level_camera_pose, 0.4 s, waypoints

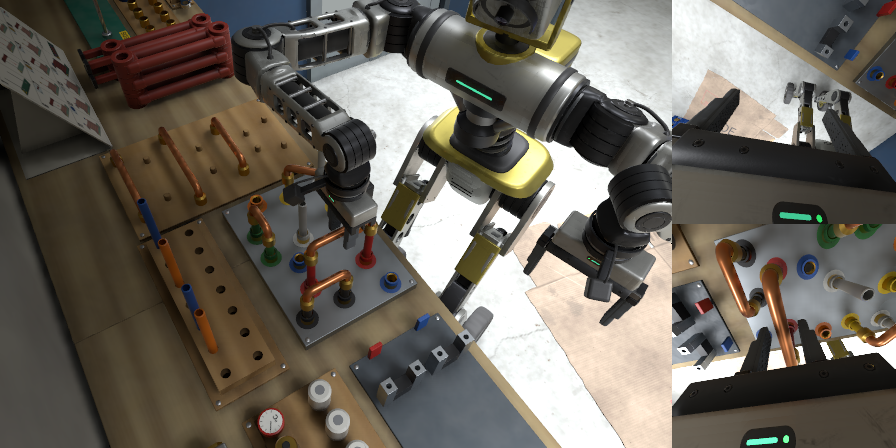R 37 723 515, 0 100 0, -54 0 84, 36. L 357 639 361, 0 100 0, -75 0 66, 110. Base. Camera 1682, 3 81 59, 100 -4 0
R509681379500600500446500584036 L589660340500600500425500566110 B500500500

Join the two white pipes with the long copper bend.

R508672380500600500447500585036
